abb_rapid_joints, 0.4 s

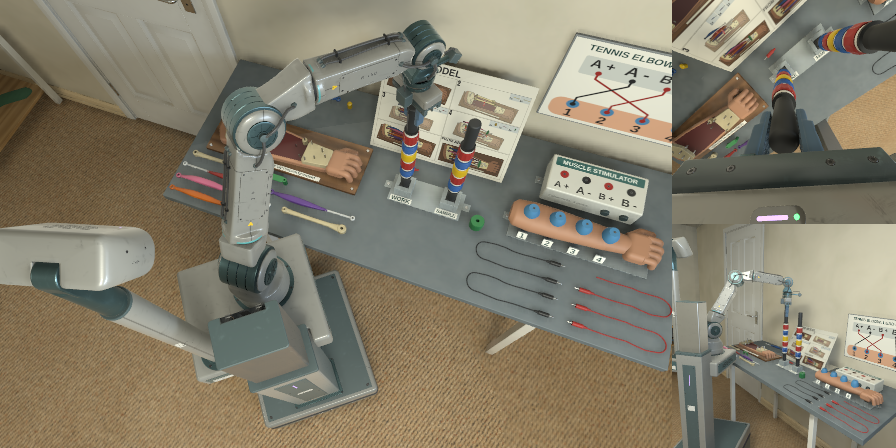R joints 37 24 -46 81 17 83 171, 245 -474 380, 0 0 -100, -96 -30 0, 28. Torso joints 505. Base. Camera -359 -167 1324, 39 -5 -92, -30 -95 -8
MoveAbsJ [36.7,23.8,-45.6,80.7,16.8,82.6,170.7], vmax, fine, tool0;
g_MoveTo 27.6;
Set_torso [505.4];
Set_base [0.0,0.0,0.0];

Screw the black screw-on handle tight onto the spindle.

MoveAbsJ [36.8,23.5,-45.4,81.4,17.0,82.0,170.3], vmax, fine, tool0;
g_MoveTo 41.6;
Set_base [-0.3,0.0,0.0];
